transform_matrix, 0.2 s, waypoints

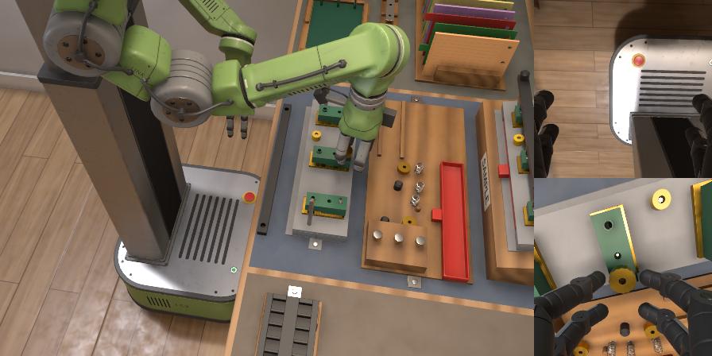R 417 -132 894, 0 0 -100, 23 97 0, 32, tips 18 -24 147, 18 24 146, -18 23 147, -18 -23 147. L 126 180 602, 0 0 -100, 0 -100 0, 126, tips 18 74 147, 18 -74 147, -18 -74 147, -18 74 147. Base. Camera 357 -750 1692, -10 55 -83, 99 17 -1
right matrix: -0.974 0.226 0.001 0.417 0.226 0.974 -0.002 -0.132 -0.001 -0.001 -1.000 0.894; gripper: 0.032; thumb: 0.018 -0.024 0.147; index: 0.018 0.024 0.146; middle: -0.018 0.023 0.147; ring: -0.018 -0.023 0.147
left matrix: 1.000 0.001 -0.002 0.126 0.001 -1.000 0.000 0.180 -0.002 0.000 -1.000 0.602; gripper: 0.126; thumb: 0.018 0.074 0.147; index: 0.018 -0.074 0.147; middle: -0.018 -0.074 0.147; ring: -0.018 0.074 0.147
base: 0.000 0.000 0.000

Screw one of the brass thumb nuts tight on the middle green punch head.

right matrix: -0.793 -0.609 -0.003 0.414 -0.609 0.793 0.006 -0.117 -0.001 0.007 -1.000 0.894; index: 0.018 0.024 0.147
left matrix: 1.000 0.000 -0.001 0.126 0.000 -1.000 0.000 0.180 -0.001 0.000 -1.000 0.603
